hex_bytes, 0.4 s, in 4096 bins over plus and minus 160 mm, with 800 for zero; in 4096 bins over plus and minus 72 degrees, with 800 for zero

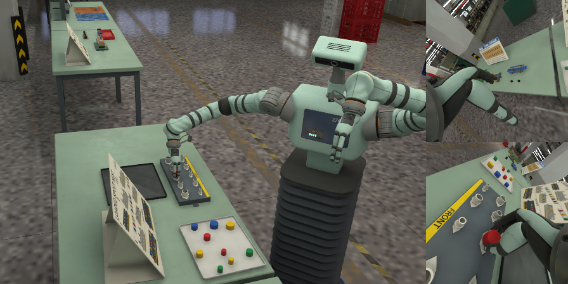R -120 1008 1703, 0 100 1, 11 1 -99, 26, tips 12 15 104, 19 54 105, 3 54 105. L 386 571 1121, 0 100 0, 45 0 89, 81, tips 13 10 103, 18 -89 104, 3 -90 105. Base. Camera 1056, 2 44 90, 100 -4 0

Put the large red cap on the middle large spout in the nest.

7ED80780F808812D40DAC8008008008008008008008008007F87F9806800800800000800800800800800800800800800800800800
